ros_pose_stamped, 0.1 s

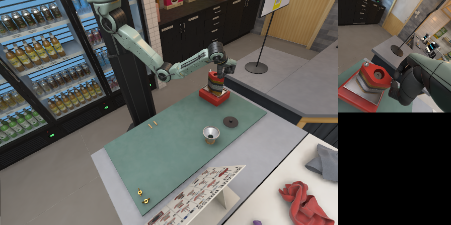R 382 561 1054, -2 4 -100, -41 91 4, 1, tips 22 40 129, 25 68 131, 8 53 78, -13 50 69. Base. Camera 1157 55 1685, -68 12 -72, 27 96 -10
pose: {position: {x: 0.3816, y: 0.5607, z: 1.0540}, orientation: {x: 0.211, y: -0.977, z: -0.021, w: 0.003}}
gripper: {position: 0.0013}
thumb: {thumb_x: 0.0222, thumb_y: 0.0400, thumb_z: 0.1291}
index: {index_x: 0.0247, index_y: 0.0679, index_z: 0.1310}
middle: {middle_x: 0.0084, middle_y: 0.0529, middle_z: 0.0777}
ring: {ring_x: -0.0134, ring_y: 0.0505, ring_z: 0.0688}
base: {forward: 0.0000, left: 0.0000, turn_left: 0.000}

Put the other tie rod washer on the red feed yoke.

pose: {position: {x: 0.3815, y: 0.5604, z: 1.0486}, orientation: {x: 0.211, y: -0.977, z: -0.021, w: 0.003}}
gripper: {position: 0.0003}
thumb: {thumb_x: 0.0223, thumb_y: 0.0439, thumb_z: 0.1275}
index: {index_x: 0.0254, index_y: 0.0641, index_z: 0.1289}
middle: {middle_x: 0.0083, middle_y: 0.0525, middle_z: 0.0783}
